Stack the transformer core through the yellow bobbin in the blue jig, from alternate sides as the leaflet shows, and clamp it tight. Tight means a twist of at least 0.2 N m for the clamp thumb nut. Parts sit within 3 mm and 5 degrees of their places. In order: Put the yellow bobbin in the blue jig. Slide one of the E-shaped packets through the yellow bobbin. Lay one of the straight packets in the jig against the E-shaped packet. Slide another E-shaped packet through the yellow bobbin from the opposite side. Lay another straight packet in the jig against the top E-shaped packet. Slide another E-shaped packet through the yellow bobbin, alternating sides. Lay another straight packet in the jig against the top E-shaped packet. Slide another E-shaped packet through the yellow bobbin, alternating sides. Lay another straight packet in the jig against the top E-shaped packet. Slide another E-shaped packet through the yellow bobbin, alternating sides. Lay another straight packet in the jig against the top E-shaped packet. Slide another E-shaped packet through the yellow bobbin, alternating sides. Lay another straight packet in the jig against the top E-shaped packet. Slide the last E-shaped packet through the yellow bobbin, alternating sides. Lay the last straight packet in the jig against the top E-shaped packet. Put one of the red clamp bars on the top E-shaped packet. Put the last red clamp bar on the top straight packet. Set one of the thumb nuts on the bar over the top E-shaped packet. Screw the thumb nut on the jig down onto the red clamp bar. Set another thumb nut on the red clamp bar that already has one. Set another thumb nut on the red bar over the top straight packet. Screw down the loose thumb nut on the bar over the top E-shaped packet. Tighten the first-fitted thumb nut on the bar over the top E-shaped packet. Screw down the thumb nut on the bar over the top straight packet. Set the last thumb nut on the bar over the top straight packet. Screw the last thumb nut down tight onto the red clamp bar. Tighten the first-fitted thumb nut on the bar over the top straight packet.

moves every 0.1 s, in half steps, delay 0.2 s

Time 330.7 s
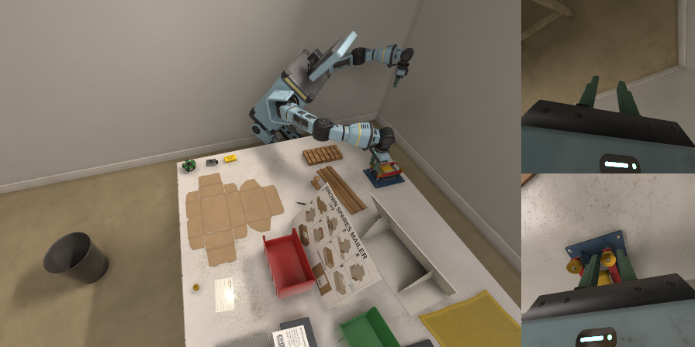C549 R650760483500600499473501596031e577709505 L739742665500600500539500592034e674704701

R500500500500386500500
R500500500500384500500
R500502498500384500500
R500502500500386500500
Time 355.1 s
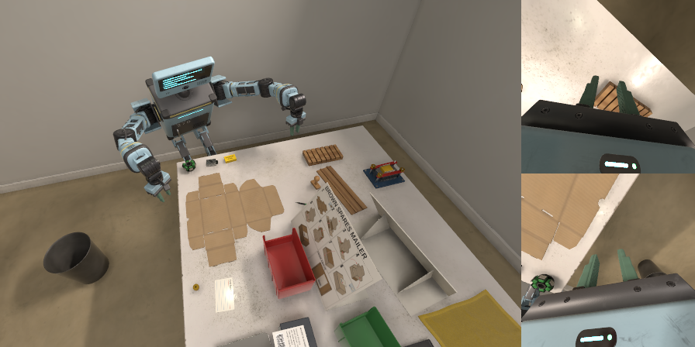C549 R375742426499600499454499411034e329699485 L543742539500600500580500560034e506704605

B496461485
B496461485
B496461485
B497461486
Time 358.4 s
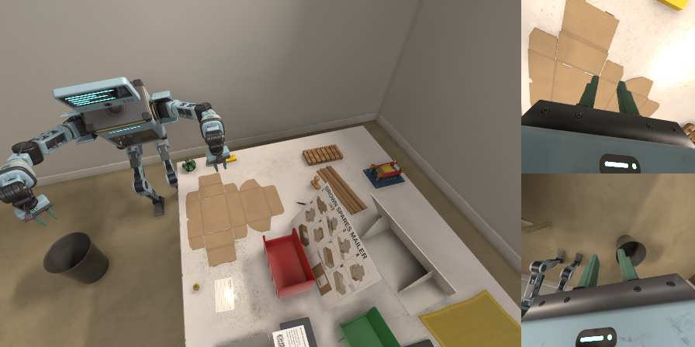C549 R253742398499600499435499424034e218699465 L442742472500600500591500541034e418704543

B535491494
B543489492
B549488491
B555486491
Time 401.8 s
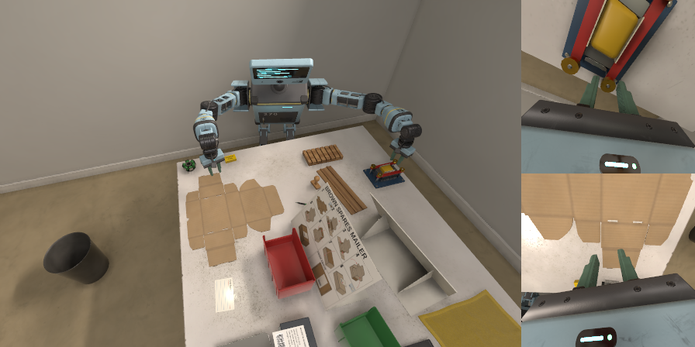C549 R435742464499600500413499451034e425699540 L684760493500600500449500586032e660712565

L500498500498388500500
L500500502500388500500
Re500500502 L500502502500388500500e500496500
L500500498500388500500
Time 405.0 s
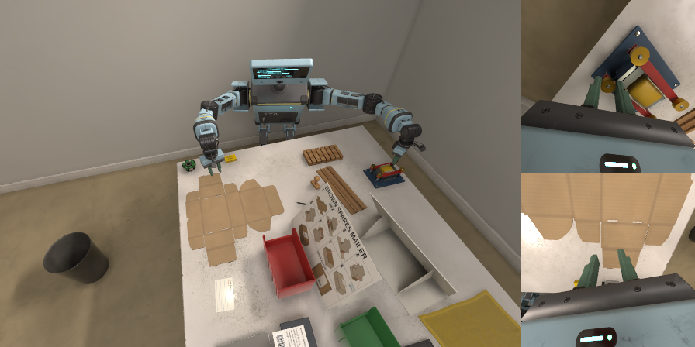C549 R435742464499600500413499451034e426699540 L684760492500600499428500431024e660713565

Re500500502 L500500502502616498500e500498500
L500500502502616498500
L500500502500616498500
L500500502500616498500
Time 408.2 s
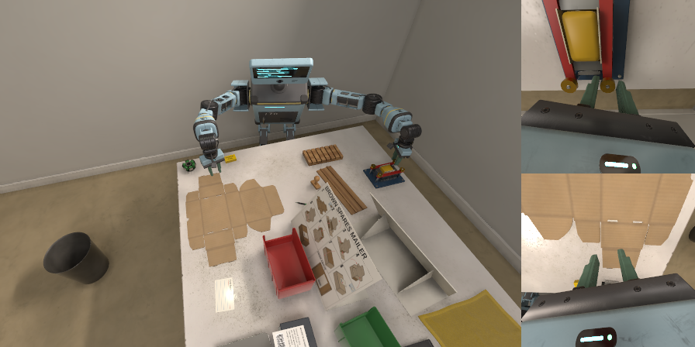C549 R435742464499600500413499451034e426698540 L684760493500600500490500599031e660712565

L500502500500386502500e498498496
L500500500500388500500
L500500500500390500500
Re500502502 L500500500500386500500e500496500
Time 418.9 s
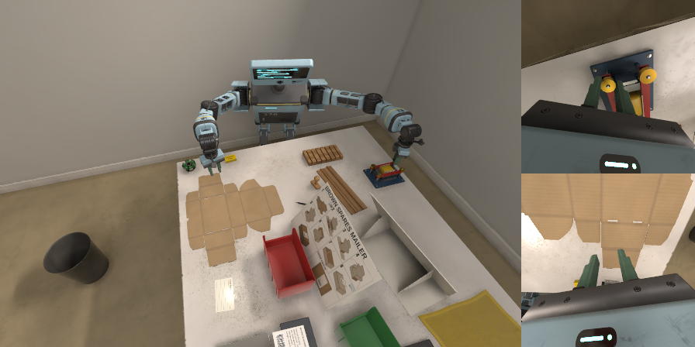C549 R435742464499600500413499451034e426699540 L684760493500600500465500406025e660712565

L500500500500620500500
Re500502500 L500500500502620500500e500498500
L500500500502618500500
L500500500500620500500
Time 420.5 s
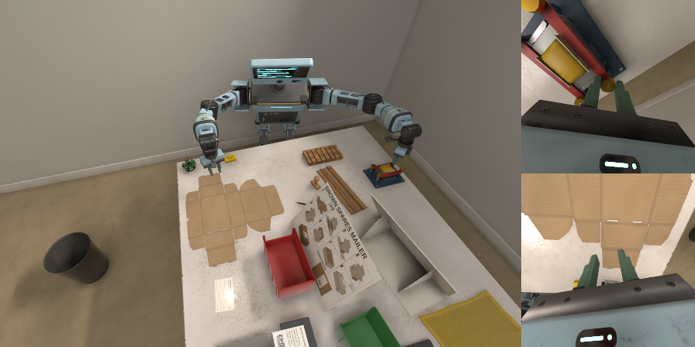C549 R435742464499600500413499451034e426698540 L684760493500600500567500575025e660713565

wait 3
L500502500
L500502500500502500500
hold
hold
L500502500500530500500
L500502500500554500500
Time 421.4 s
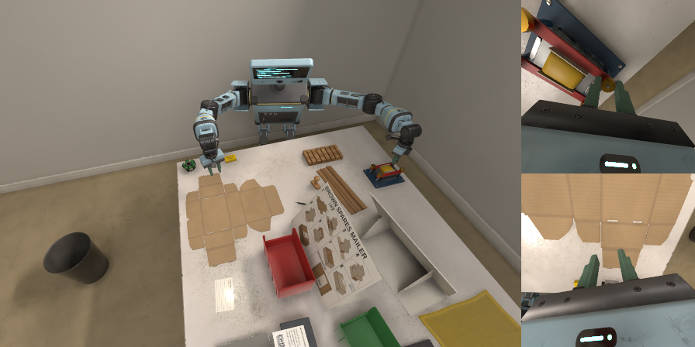C549 R435742464499600500413499451034e426698540 L684760493500600500575500566024e660713565

L500502500500540500500
L500502500500516500500
hold
hold
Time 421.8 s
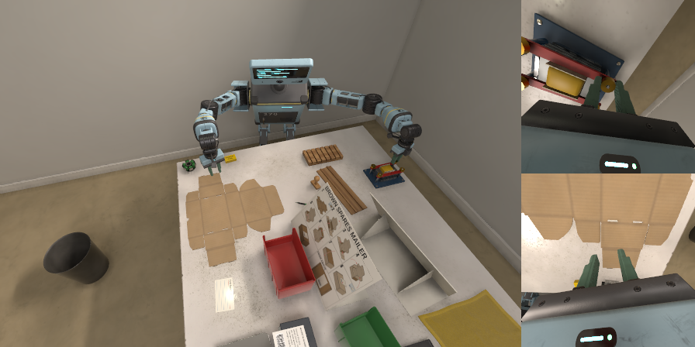C549 R435742464499600500413499451034e426698540 L684760493500600500589500546024e660713565

L500502500500504500510
hold
hold
hold
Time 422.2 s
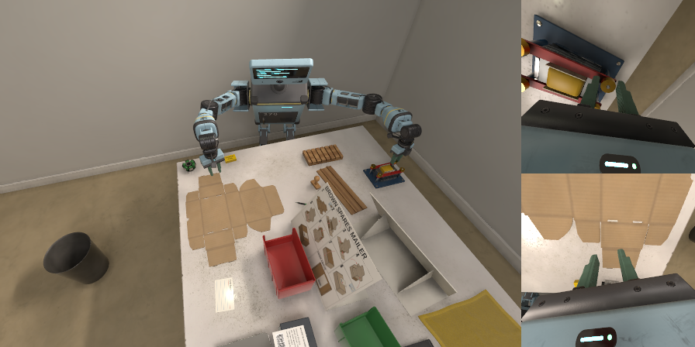C549 R435742464499600500413499451034e426698540 L684760493500600500589500545031e660713565

L500496500
L500490500
L500476498
L500458498
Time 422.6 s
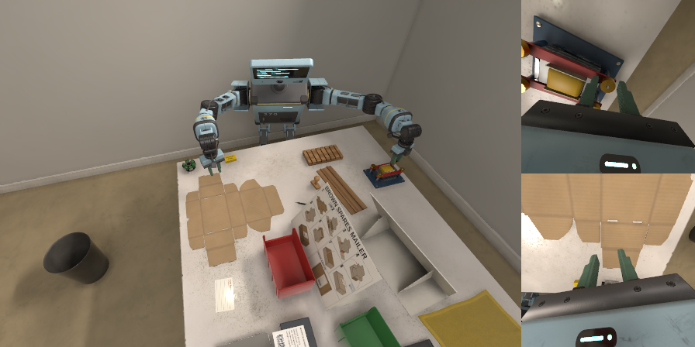C549 R435742464499600500413499451034e426698540 L684760493500600500590500544034e660713565

L498444500500494500500
L494438498500484500500e489470487
L492446496502466498500e485470483
L488466493504444498500e483478483
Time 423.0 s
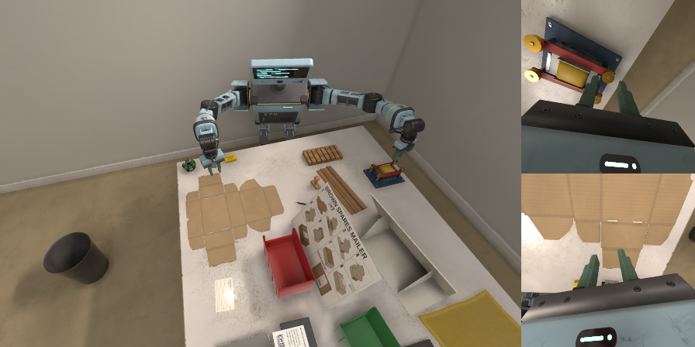C549 R435742464499600500413499451034e426698540 L684750493500600500588500547034e659710564

L484488491502426500500
L481502489502414498500
L479510489502406498500
L478510491502404498500
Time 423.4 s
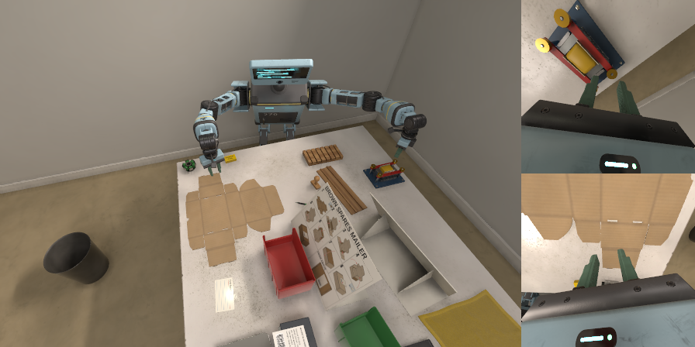C549 R434742464499600500413499451034e426699540 L681744491500600502557499582034e656706561

L478508491502402498500
L478506493500402498500e498496494
L478504493500402498500e498492502
L480500495498404498500
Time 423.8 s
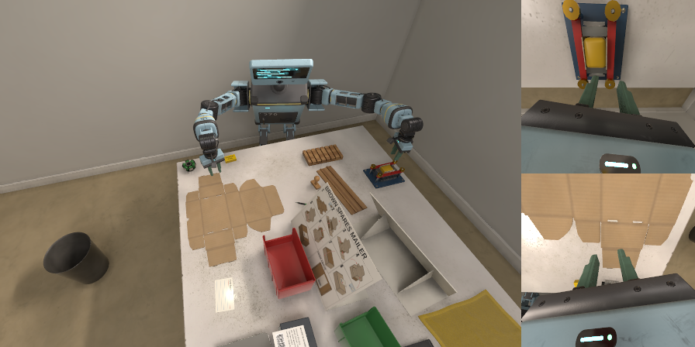C549 R435742464499600500413499451034e426698540 L677746489500600504497496600034e655707559

L478500495498404496500
L480502495500402498500
L478502495500402498500
L478500495500402498500
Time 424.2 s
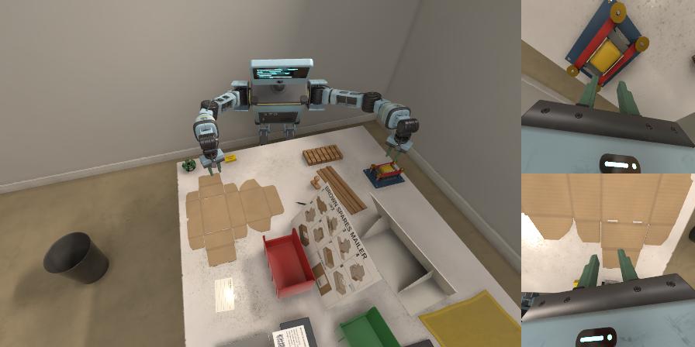C549 R435742464499600500413499451034e426698540 L672746488500600503430498572034e655706559

L478500495500404498500e498496502
L478502493500404498500e496492500
L478502493500402496500
L478504495500402496500
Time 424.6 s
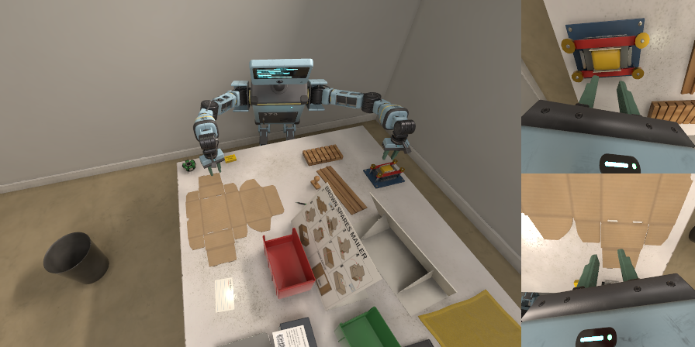C549 R435742464499600500413499451034e426698540 L667746487500600503400500506034e655706559

L478504495500402498500
L478504495500404498500e496496496
L478502495500402498500e496492498
L478502495500402498500
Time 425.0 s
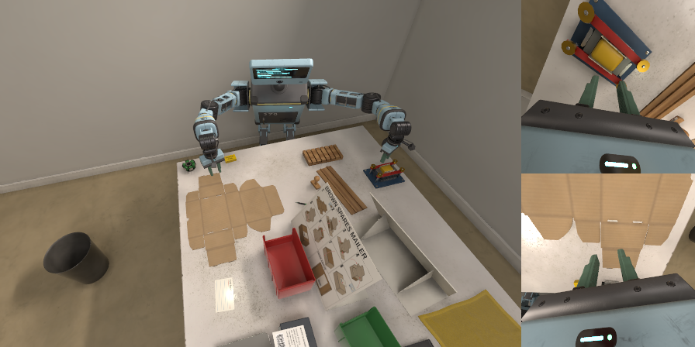C549 R435742464499600500413499451034e426698540 L663747485500600504422503437034e654706558

L478502497500402498500
L478502497498404498500
L480500499498402498500e504498508
L480498501498402498500e504494508
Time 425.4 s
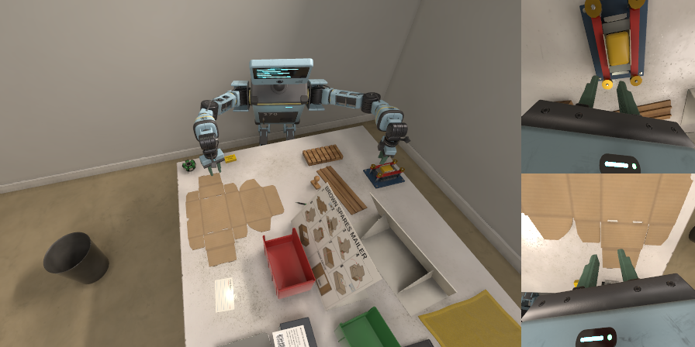C549 R435742464499600500413499451034e426698540 L657747484500600504495504400034e653706557

L482498501496408498500e506496508
L484502503496414498500e507498510
L486506503498426500500
L488508501498446500500
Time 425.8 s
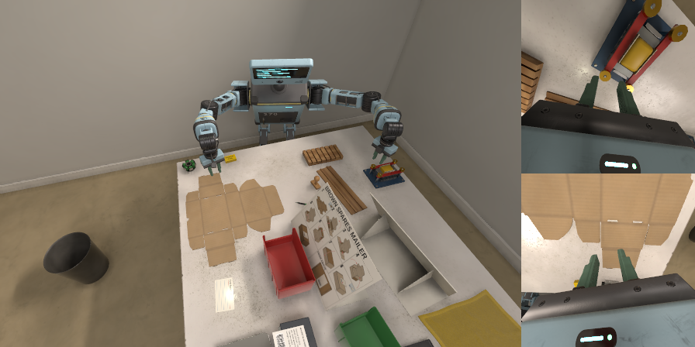C549 R435742464499600500413499451034e426698540 L653747484500600502555501416034e654705559

L494512502498468500500
L498510500
L500506500500498500500
hold
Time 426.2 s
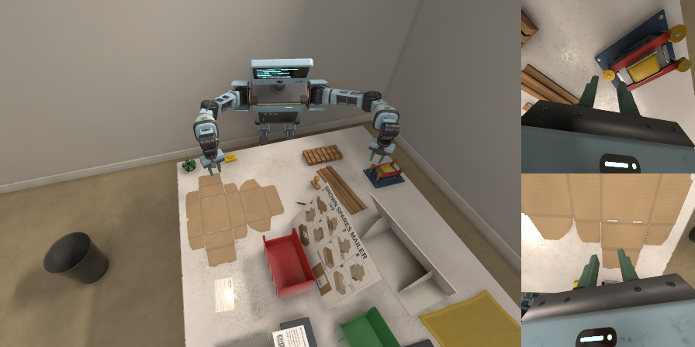C549 R435742464499600500413499451034e426698540 L651749485500600500585500447034e655706560

hold
hold
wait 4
L500506500500500500497
L500512500
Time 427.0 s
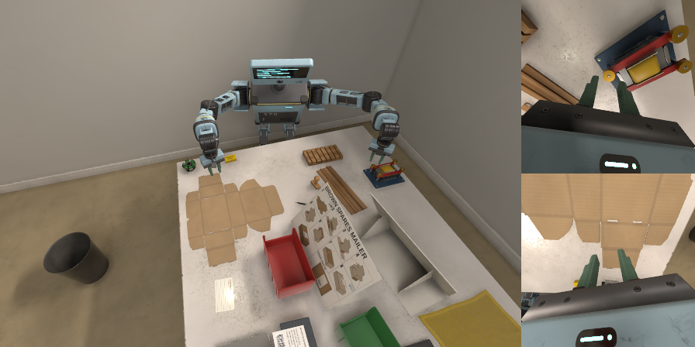C549 R435742464499600500413499451034e426698540 L651750485500600500585500447034e656706560

L502522500
L502530500
L502534500
L500534500
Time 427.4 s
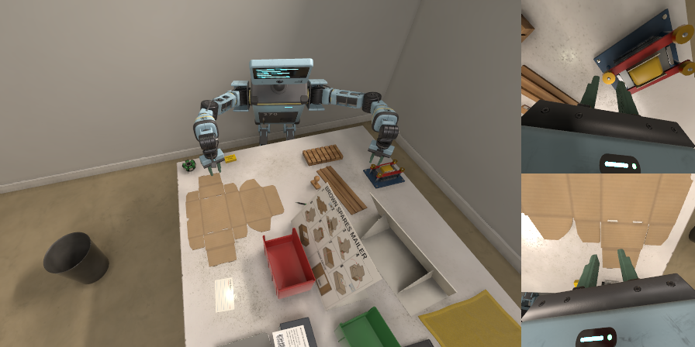C549 R435742464499600500413499451034e426698540 L651753485500600500585500447031e656707561

L500526500
L500514500500500500469
L500506500
hold
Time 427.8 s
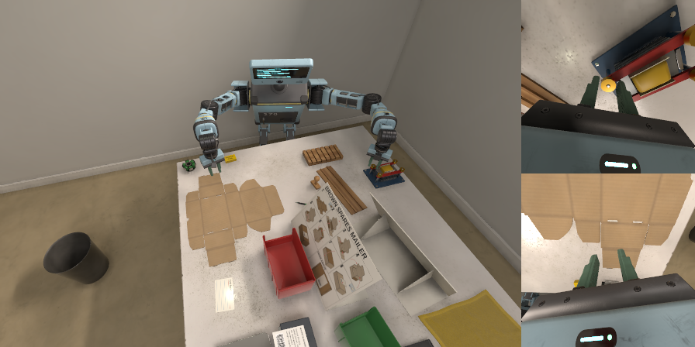C549 R435742464499600500413499451034e426698540 L651760484500600500585500447031e657710561

hold
L500502500500506500500
L500502500500546500500
L500502500500588500500e500498502
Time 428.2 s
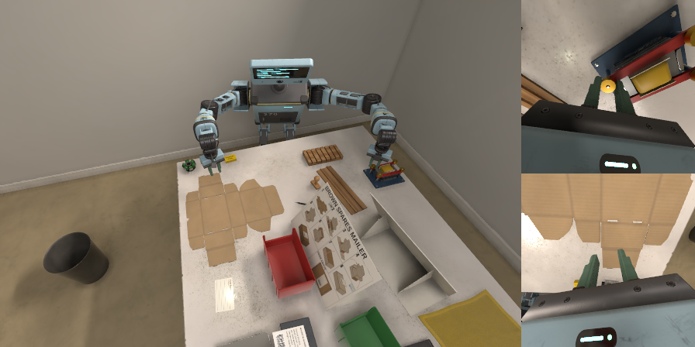C549 R435742464499600500413499451034e426698540 L651760484500600500585500447024e657710561

L500502500500606500500
L500502500500610500500
L500502502500610500500e500498498
L500502502500610500500
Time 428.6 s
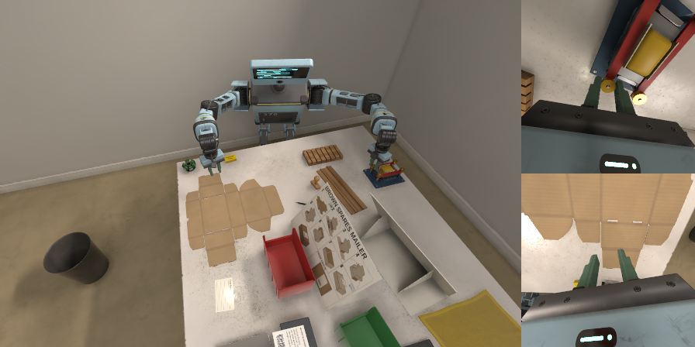C549 R435742464499600500413499451034e426698540 L651760484500600500536500407024e657710561

L498502502500610500500
L498502502500610498500
L498502502500610498500e500500500
L500502502502610500500
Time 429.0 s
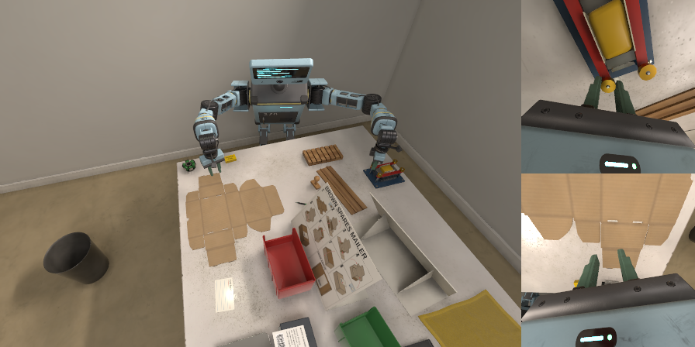C549 R435742464499600500413499451034e426698540 L651760484500600500464500407024e657711561

L500502502502610500500
L500502502502610500500e498500500
L500502502502610500500
L500502502500610498500
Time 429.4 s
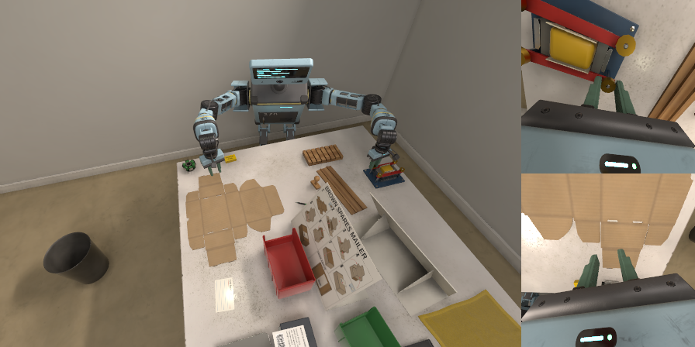C549 R435742464499600500413499451034e426698540 L651760484500600500404500473024e657711561

L500502502500610498500
L500502502500610498500e500500500
L500502502500610498500
L500502502500610498500
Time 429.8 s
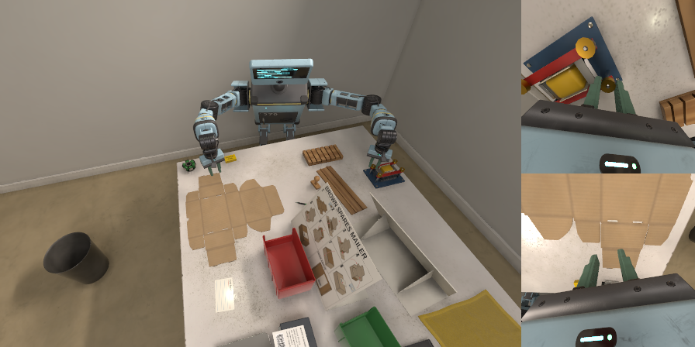C549 R435742464499600500413499451034e426698540 L651760484500600500416500554024e657712561

L500502502500610498500e498498502
L500502502500610500500
L498500502500610500500
L500500502500612500500
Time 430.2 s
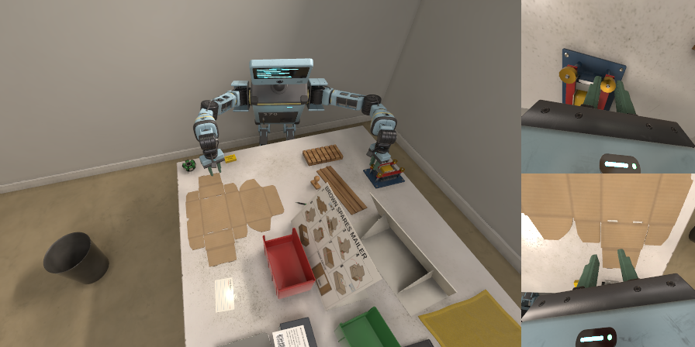C549 R435742464499600500413499451034e426698540 L651760484500600500472500596025e657712561

L500500502500614500500e498500500
L500500500500612500500
L500500500500612498500
L500500500500604498500e500498500
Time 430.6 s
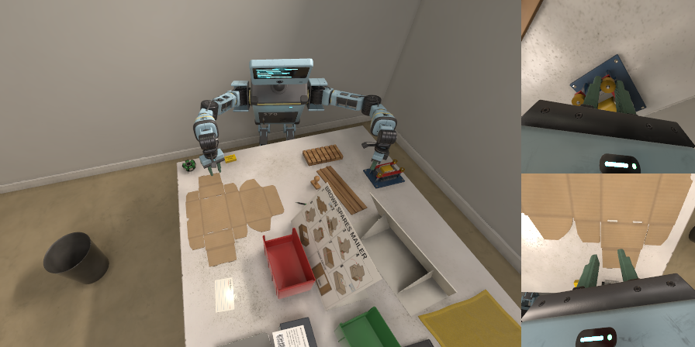C549 R435742464499600500413499451034e426698540 L651760484500600500561500579026e657712561

L500500500500566500500
hold
hold
L500500500500502500500
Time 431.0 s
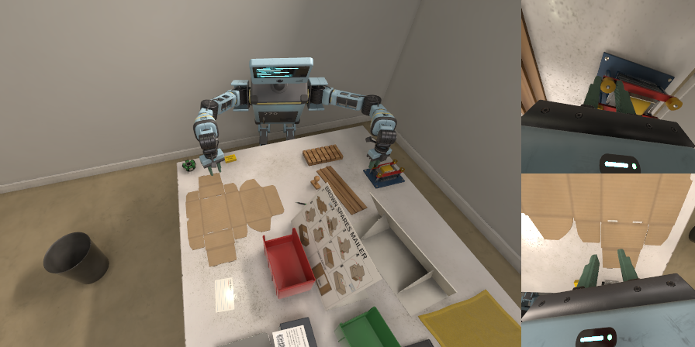C549 R435742464499600500413499451034e426698540 L651760484500600500595500531025e657712561

hold
L500500500500506500500
L500500500500530500500
L500500500500552500500
L500500500500538500500
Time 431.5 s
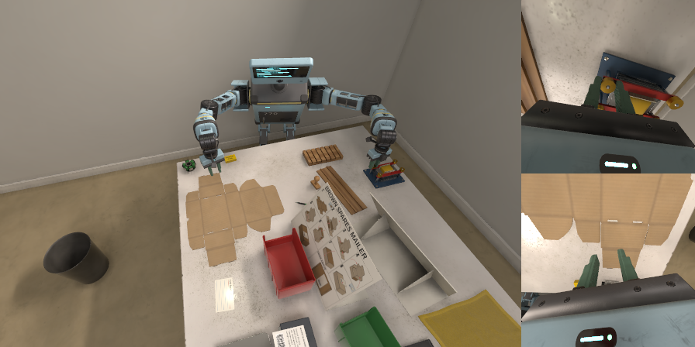C549 R435742464499600500413499451034e426698540 L651760484500600500595500530024e657712561

L500500500500516500500
hold
hold
L500500500500502500510
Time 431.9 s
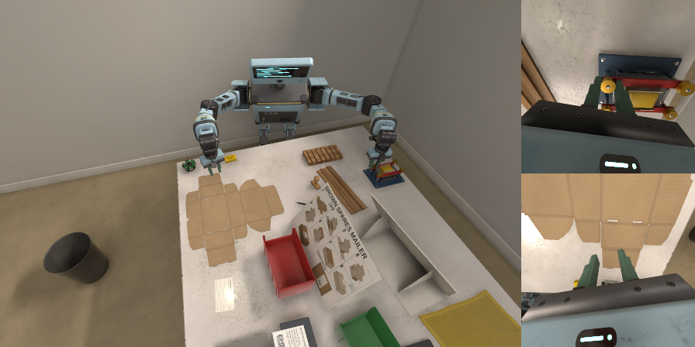C549 R435742464499600500413499451034e426698540 L651760484500600500600500506024e657713561

hold
hold
hold
hold
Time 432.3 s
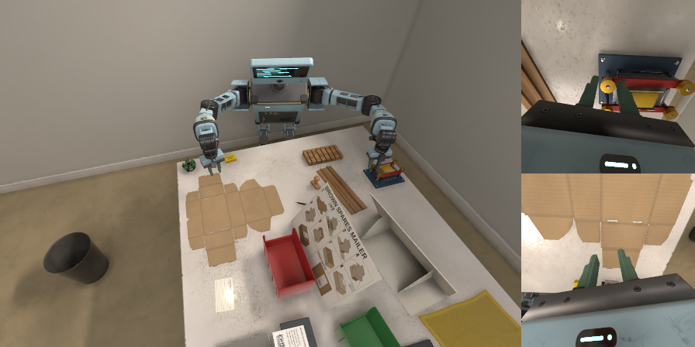C549 R435742464499600500413499451034e426698540 L651760484500600500600500506034e657713561

L500494500
L500484500
L498462500
L496446502
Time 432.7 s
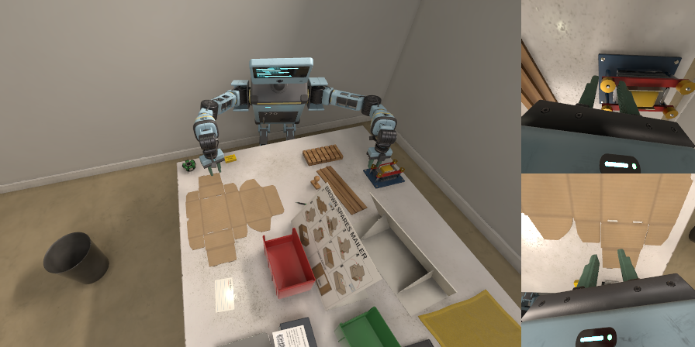C549 R435742464499600500413499451034e426698540 L651759485500600500600500505034e657713561

L483442509502498500500e494474498
L465448518504498498500e496474502
L438464537506498498500e505486514
L419482554e515498523
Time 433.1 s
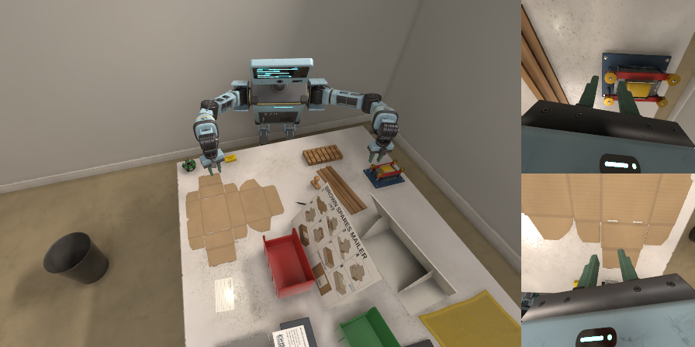C549 R435742464499600500413499451034e426698540 L649748486500600501600500506034e656709560

L419490562e518500529
L429488562498502502500
L451486547
L472488531498502504500
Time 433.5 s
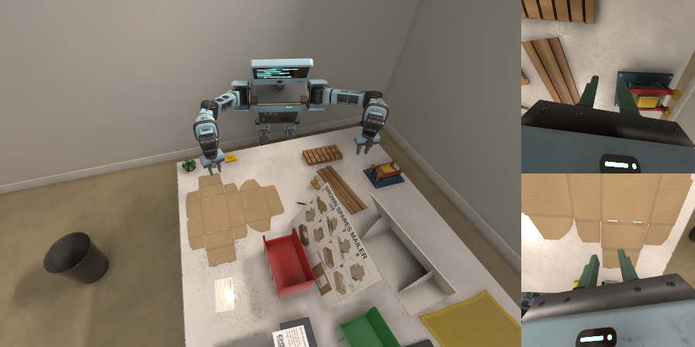C549 R435742464499600500413499451034e426698540 L632743497501600502600498506034e659707565

L489494513
hold
L500500500500500500500
hold
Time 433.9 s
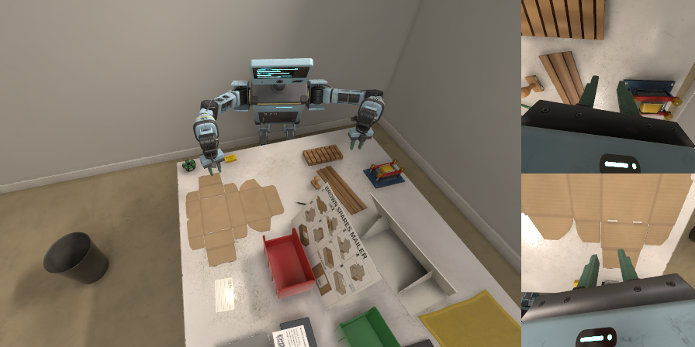C549 R435742464499600500413499451034e426698540 L627741503500600500600500505034e661707569

hold
hold
hold
hold
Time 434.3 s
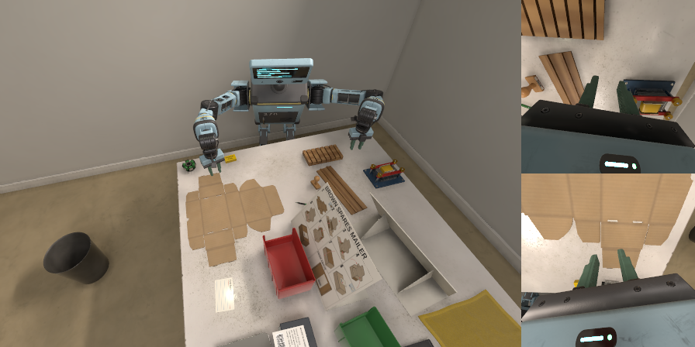C549 R435742464499600500413499451034e426698540 L627741503500600500600500505034e661707569

hold
hold
hold
hold
